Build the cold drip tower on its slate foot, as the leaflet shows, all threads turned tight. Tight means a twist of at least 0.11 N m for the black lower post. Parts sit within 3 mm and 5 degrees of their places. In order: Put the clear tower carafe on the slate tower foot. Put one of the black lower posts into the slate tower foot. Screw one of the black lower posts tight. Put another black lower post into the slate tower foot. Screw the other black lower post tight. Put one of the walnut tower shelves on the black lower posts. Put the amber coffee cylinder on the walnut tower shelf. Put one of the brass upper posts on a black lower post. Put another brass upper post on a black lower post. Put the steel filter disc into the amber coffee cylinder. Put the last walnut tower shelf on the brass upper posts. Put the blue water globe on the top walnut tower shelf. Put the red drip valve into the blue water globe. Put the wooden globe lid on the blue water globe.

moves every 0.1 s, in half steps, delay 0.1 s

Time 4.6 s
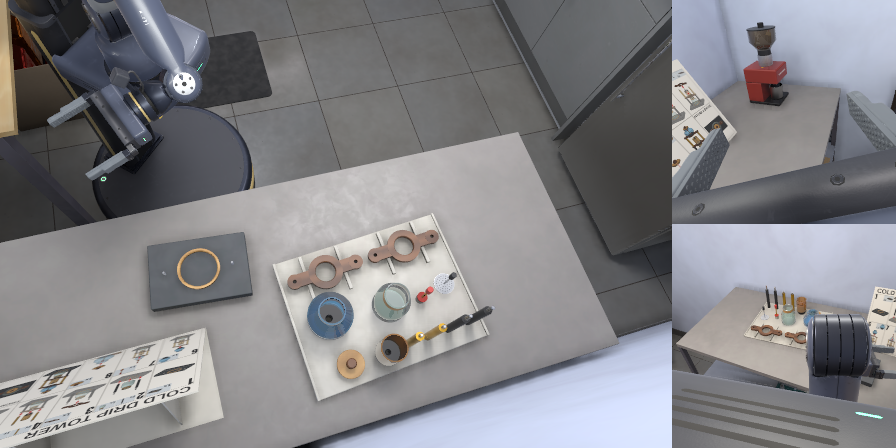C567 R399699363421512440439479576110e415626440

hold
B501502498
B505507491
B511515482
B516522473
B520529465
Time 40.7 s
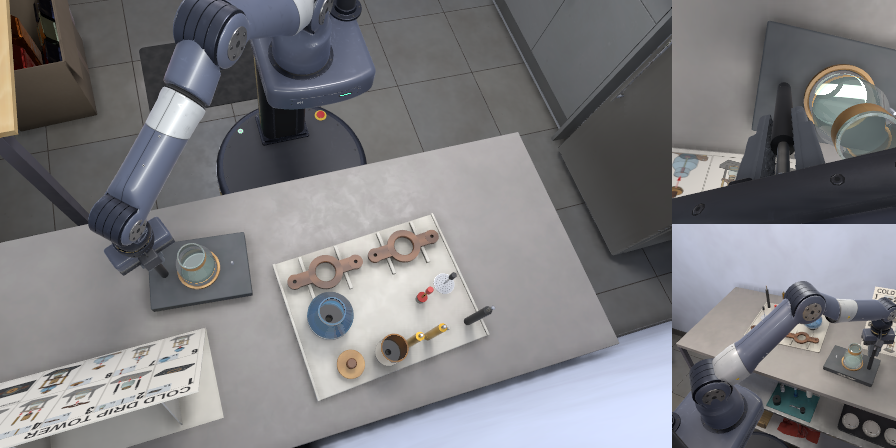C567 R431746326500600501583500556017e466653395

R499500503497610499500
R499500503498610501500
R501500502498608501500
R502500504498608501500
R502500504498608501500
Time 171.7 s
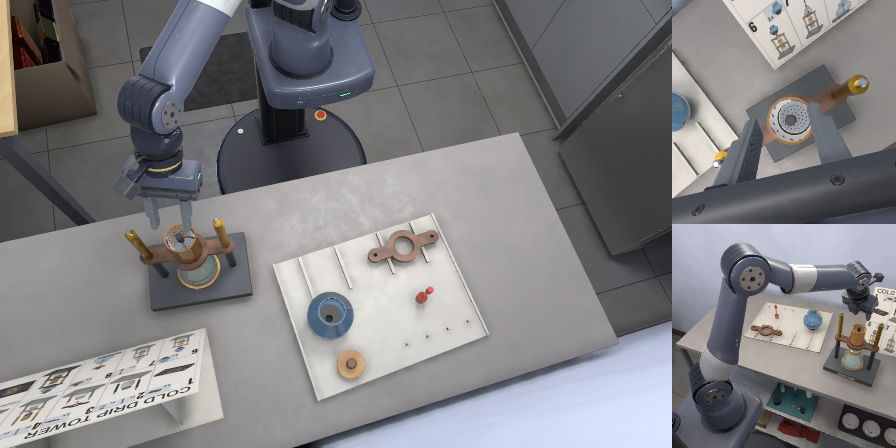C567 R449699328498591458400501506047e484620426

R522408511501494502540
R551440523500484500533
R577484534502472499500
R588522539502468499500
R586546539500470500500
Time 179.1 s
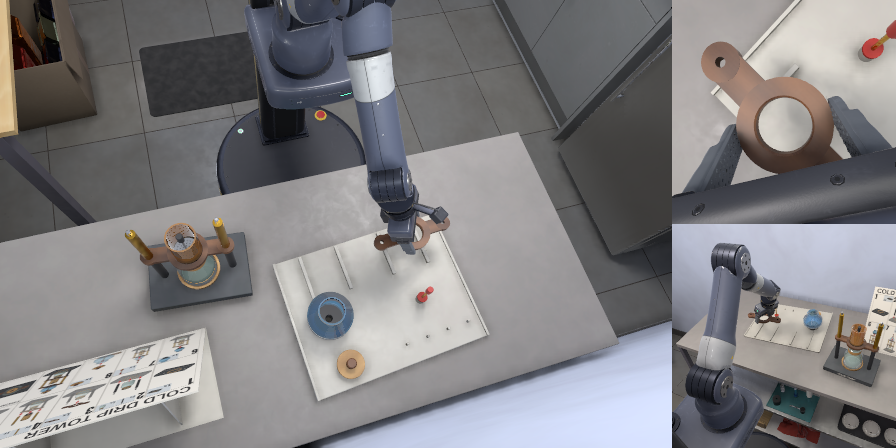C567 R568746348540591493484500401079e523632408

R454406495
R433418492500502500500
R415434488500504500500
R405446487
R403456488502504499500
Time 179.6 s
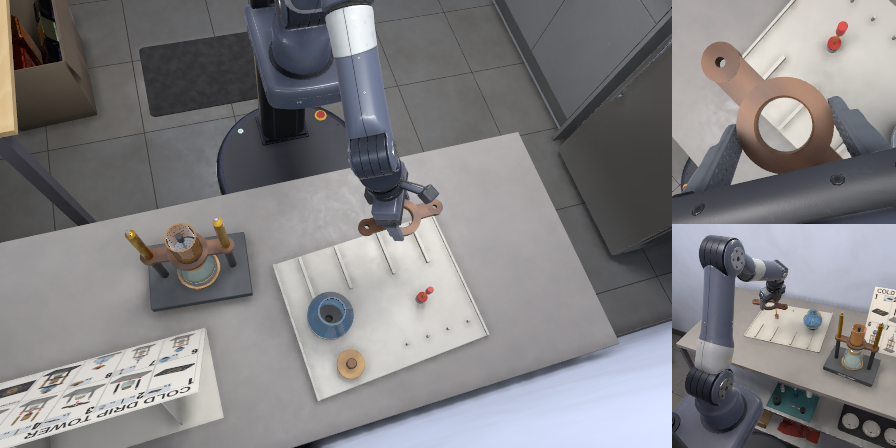C567 R553722346540591492481500402079e513622419

R400458487
R400456485501504502500
R400458485501504502500
R400458487500504500500
R400458487498504501500
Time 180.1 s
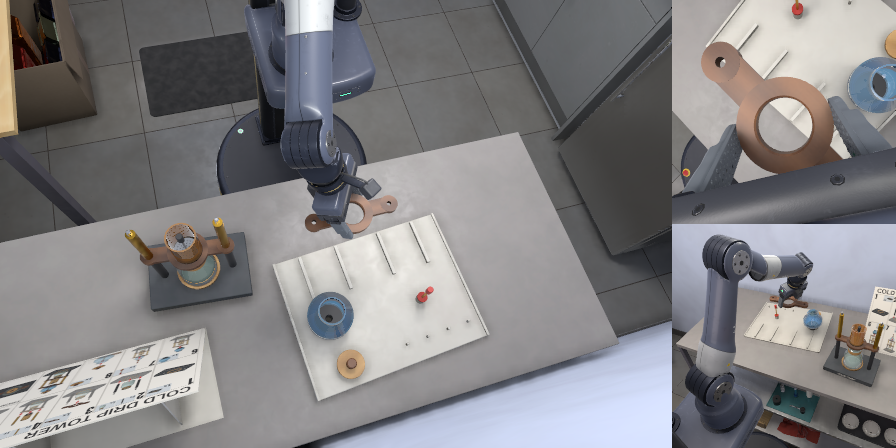C567 R527710341540591492478501403079e502619422

R400456487499504503500
R402456486501504502500
R400458485500506500500
R402460486
R400458487500504500500
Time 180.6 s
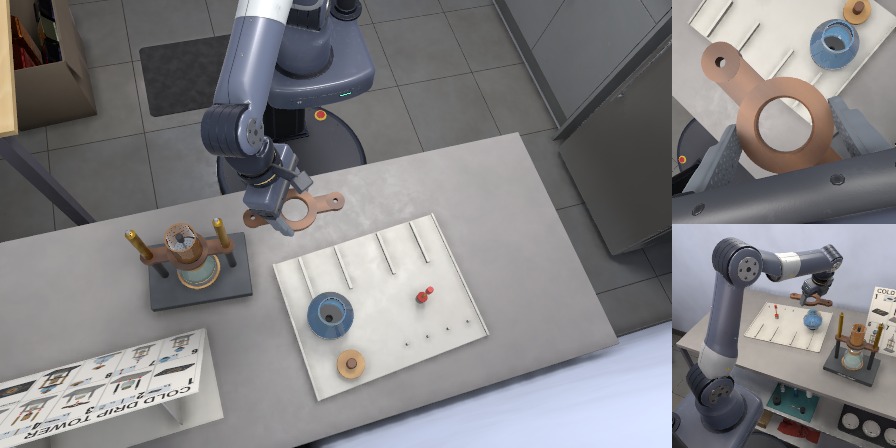C567 R500699337539591489474500404079e493620422

R400458487501504502500
R403458488501504502500
R402462486500504500500
R405480487500504500500
R417504489500504500500
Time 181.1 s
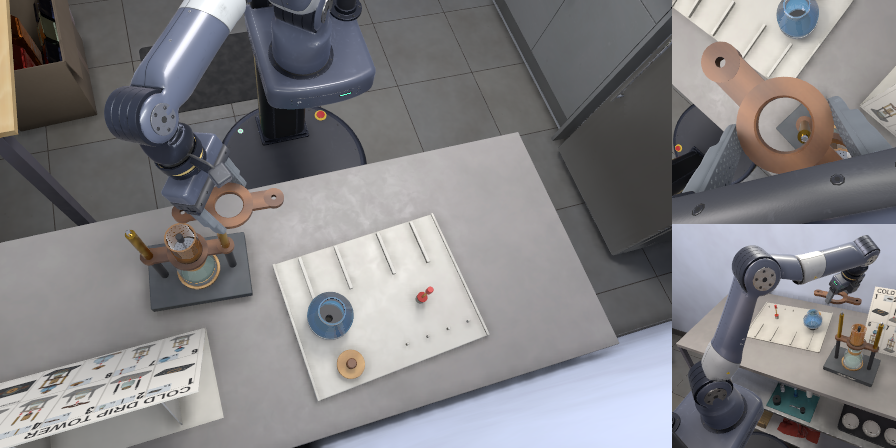C567 R472688333539591488470500405079e482624417

R446526492
R473540496
R493540499
R499532503
R501518502
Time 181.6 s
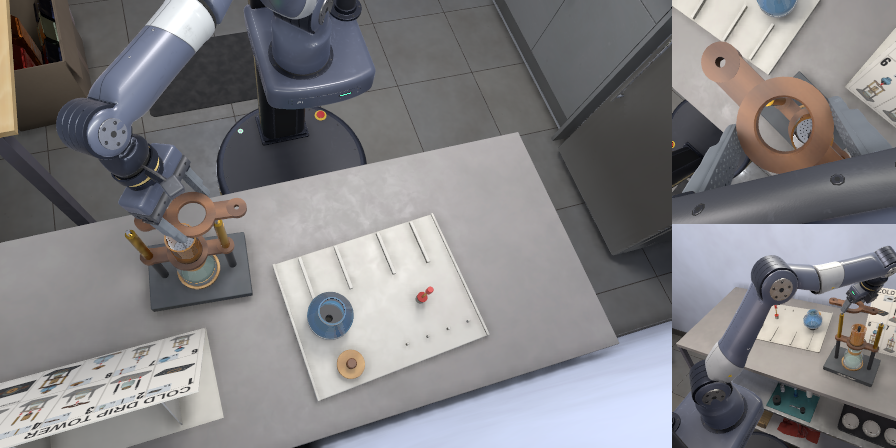C567 R459694331539591488469501405079e475630413

hold
hold
hold
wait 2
R504498503
hold
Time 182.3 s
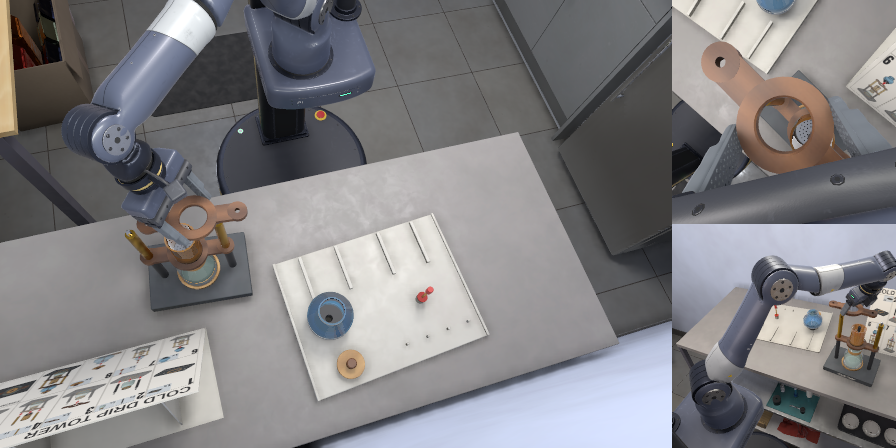C567 R459697331539591488469501405079e475630412

hold
hold
R482502500
R464504496
R453506493500502500500
R456510494
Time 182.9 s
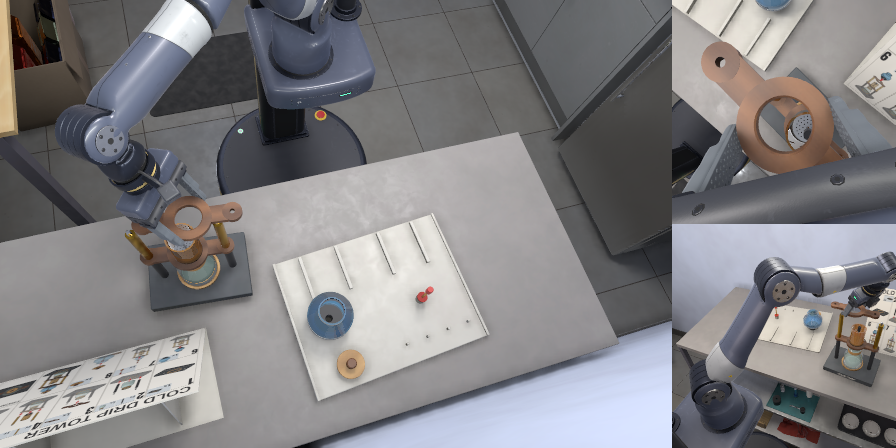C567 R456697330539591488468500405079e473632411

R472514499498500501500
R491518500
R501518502
R501518502
R501518502
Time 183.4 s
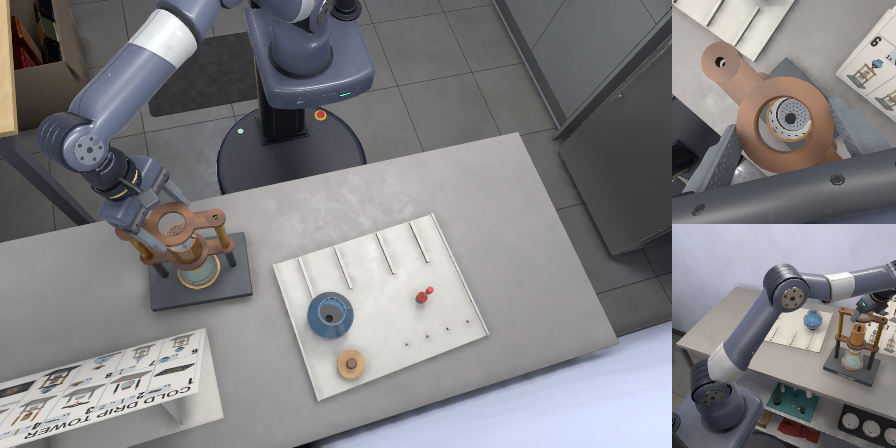C567 R450702329539591487468500405079e469635409

R501518502
R501510502
hold
hold
R501500502500500500513
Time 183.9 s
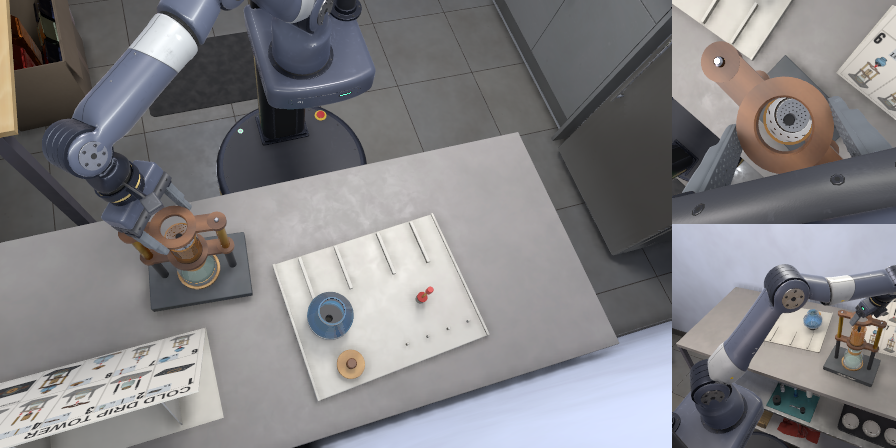C567 R450705329539591487468500405079e469636409

hold
hold
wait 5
R501496502
R501482502
R501464502
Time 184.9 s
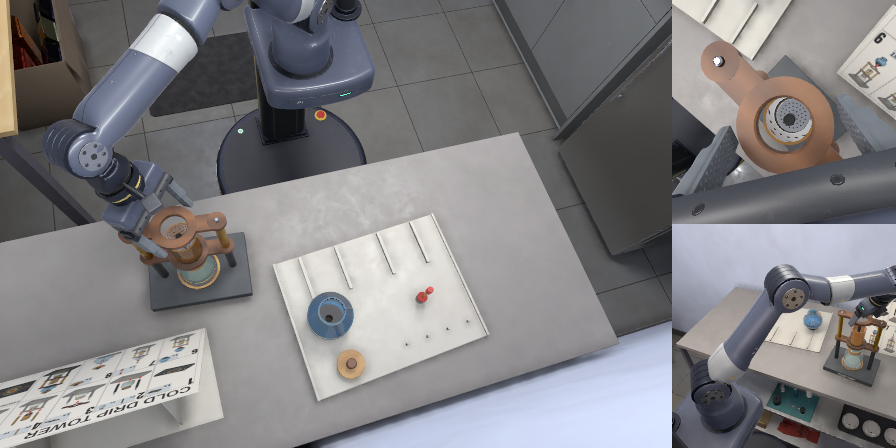C567 R450705329539591487468500405092e469636409

R501446502
R503436501
R514428497500504500500
R529430491500510500500
R554472483500516500500
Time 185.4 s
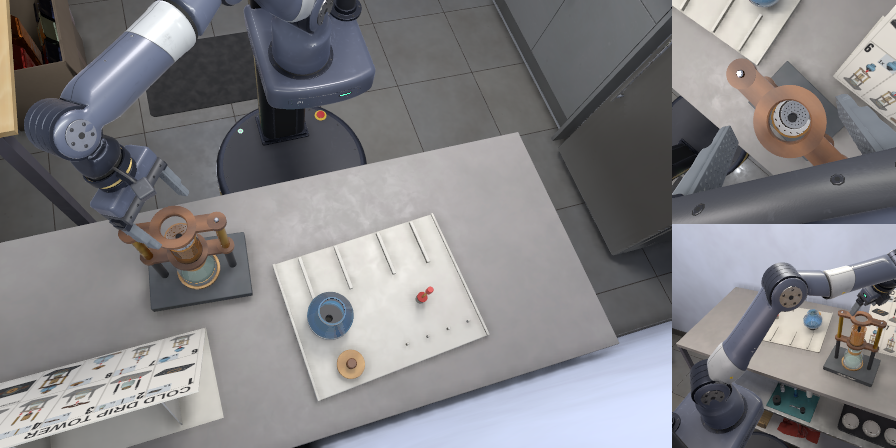C567 R451691329538591486467500406092e470634410

R573524475499522498500
R582550471499524498500
R580554472499524498500
R580554472500524500500
R578554473498524501500
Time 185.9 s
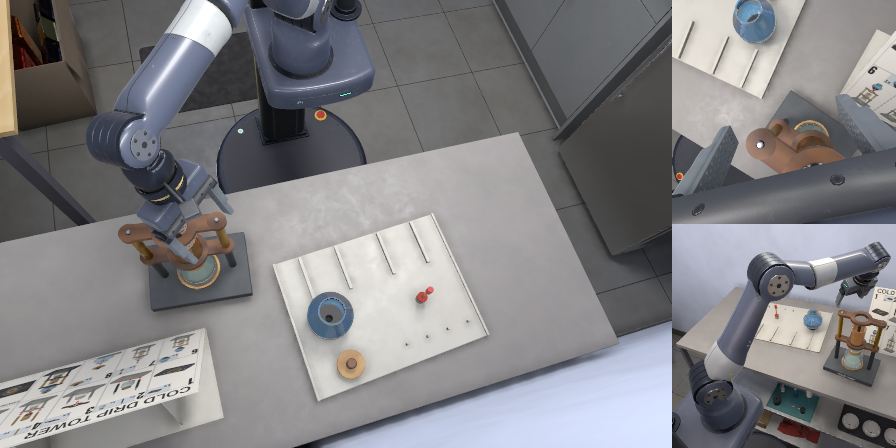C567 R469695322536591479449500414092e480629411

R578554473497524499500
R579554474499524498500
R578554473499524498500
R578554473497524499500
R578554473498524501500
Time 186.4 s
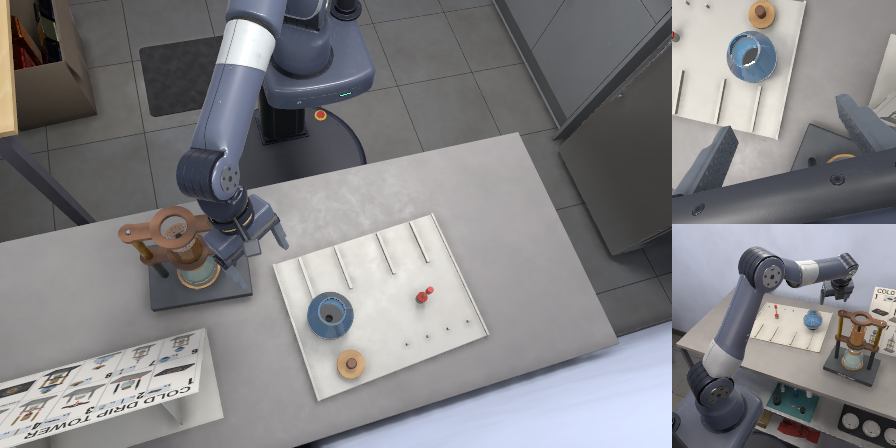C567 R491711314530591471431500428092e490629409

R578554473500524500500
R578554473499524498500
R575554474499524498500
R569552477499520498500
R560550480497518499500
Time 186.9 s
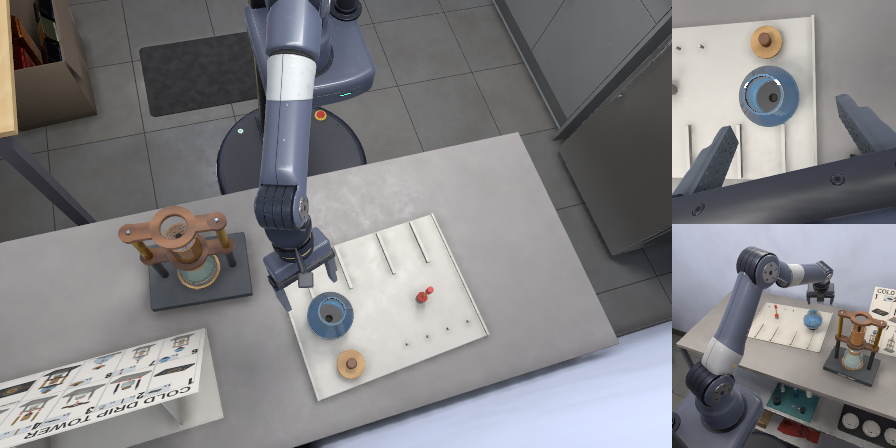C567 R512726306523591465416500446092e500634402

R541546488498512501500
R522542495500506500500
R508534498500504500500
R503526501
R501516502
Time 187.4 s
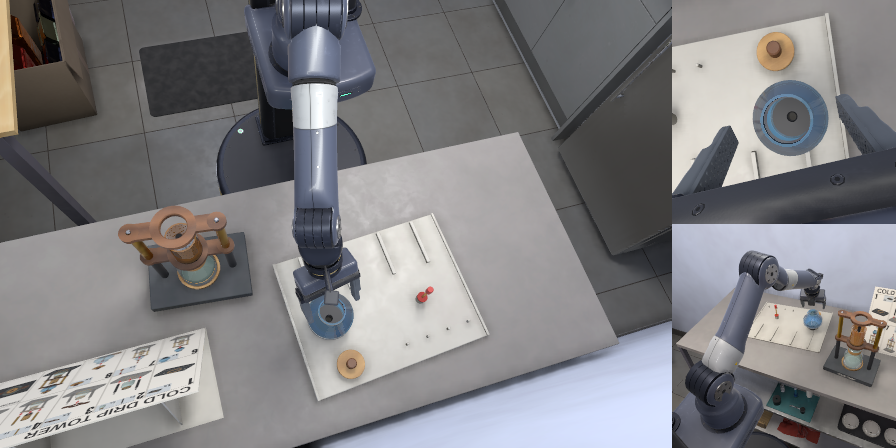C567 R522739302519591463411500455092e506640396

hold
hold
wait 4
R496498502
hold
hold
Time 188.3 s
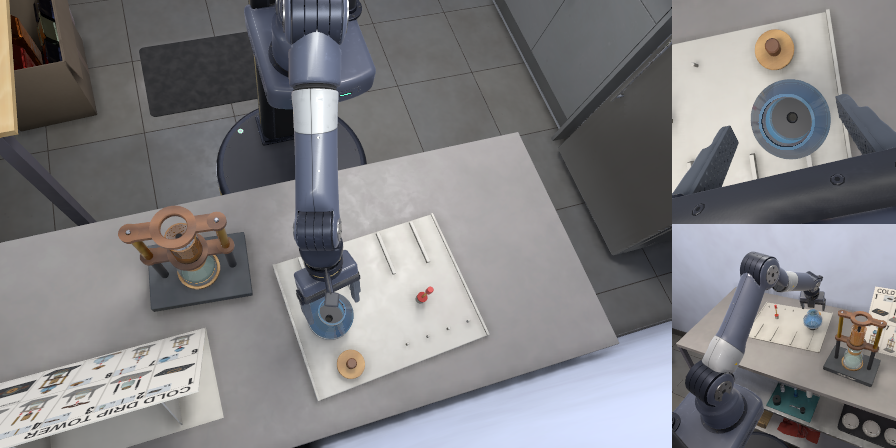C567 R522741302519591462411500455092e506641395

hold
R502512504500500500486
R505526502
R505532502
R501530502
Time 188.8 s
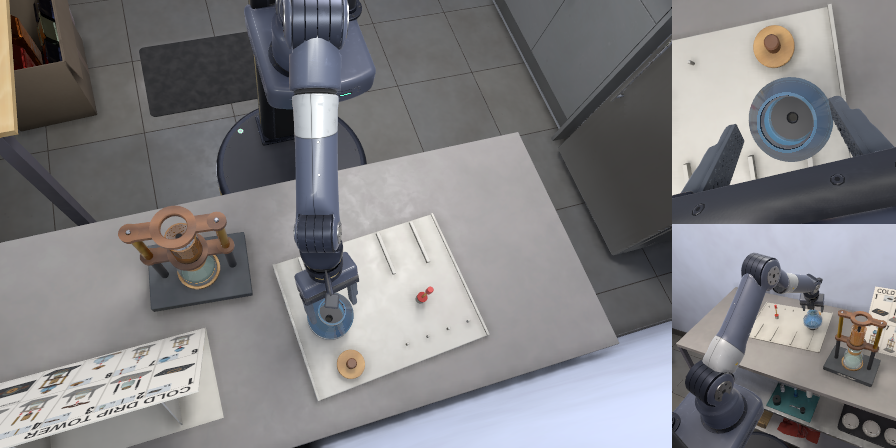C567 R523745302519591463411500455078e507642394

R499526503
R499522503
hold
hold
R498498501
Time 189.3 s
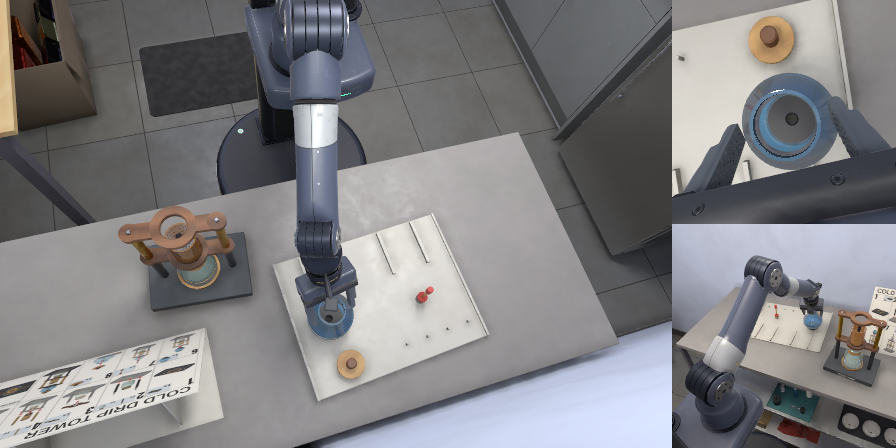C567 R523751303519591463411500455078e507645392

hold
hold
hold
R499498503499500498460
R499498503499500498460
R499498503500500500460
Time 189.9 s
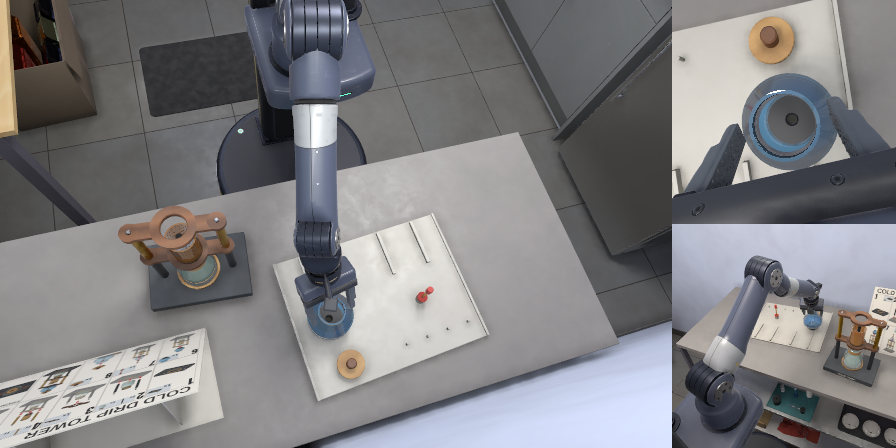C567 R523751303520591462411500455072e507646392

R499498503500500500460
R500498500500500500460
R500498500500500500490
R501498502500500500490
R499498503498500501490
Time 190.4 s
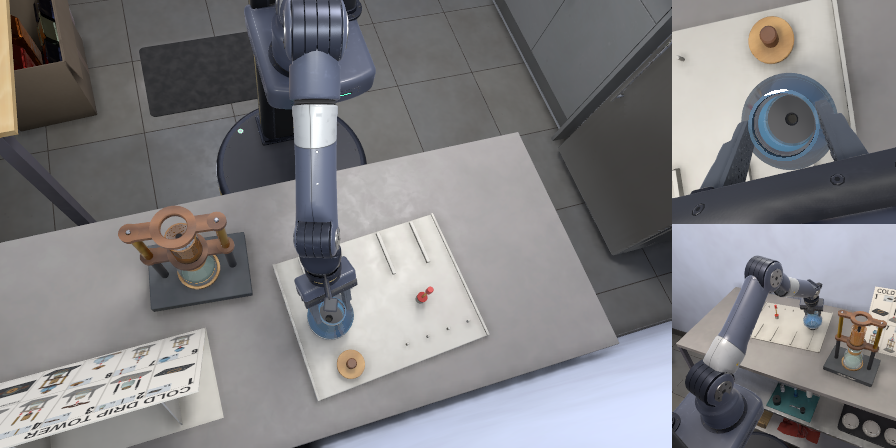C567 R523751302519591463411500455057e507646392

hold
hold
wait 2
R498498501500500500500
hold
hold
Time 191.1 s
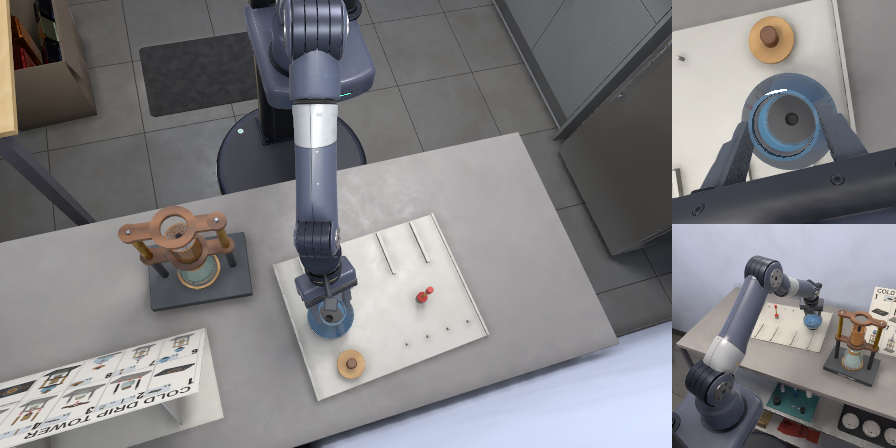C567 R523751303519591463411500455057e507646392

R499480503
R499458503
R501432502
R500416500
R498400501
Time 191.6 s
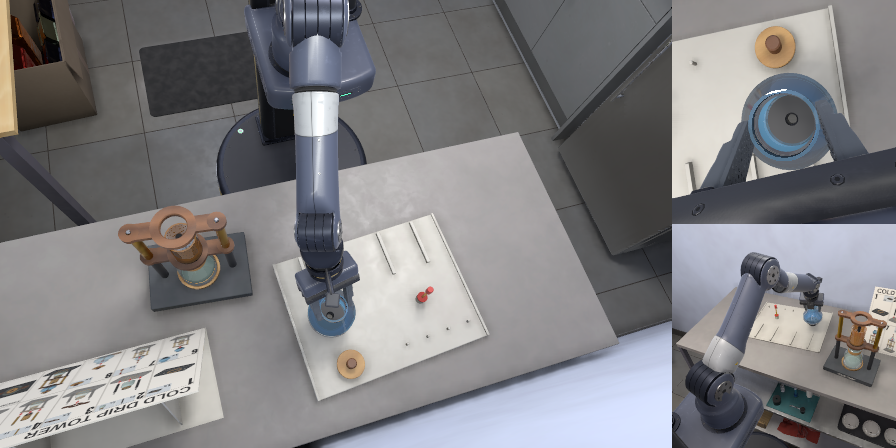C567 R523741303519591462411500455057e507642395

R497398504
R493396504
R486398507500504500500
R473402512500508500500
R457408518499508498500
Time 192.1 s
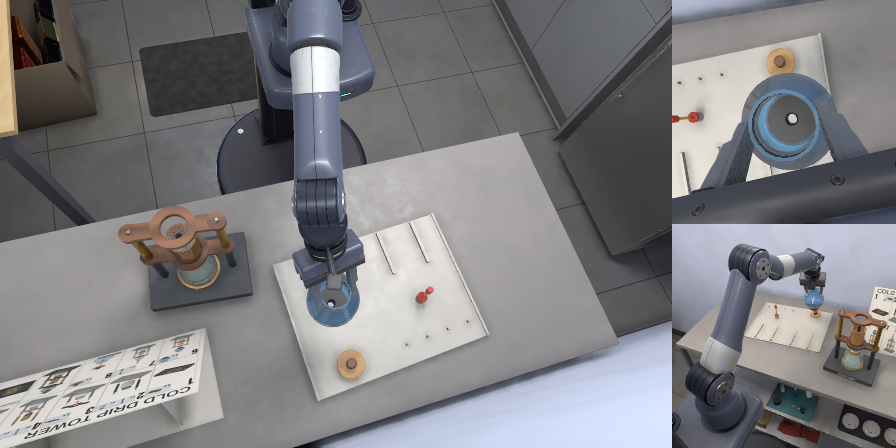C567 R521713303518591462410500457057e506632404

R441418524499512498500
R430428530500516500500
R425434533498518501500
R421440535500518500500
R418442537500518500500
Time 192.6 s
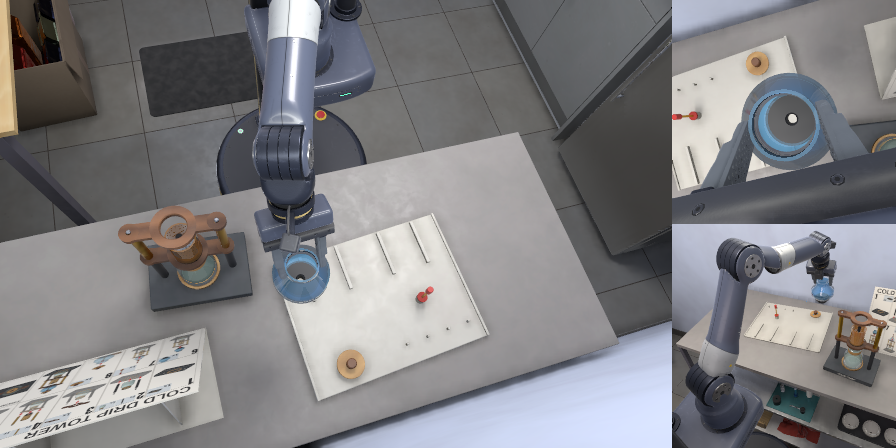C567 R503693310514590460405500469057e500623416

R418442534500518500500
R420440533500516500500
R418440534500518500500
R417440535500518500500
R419442536500518500500
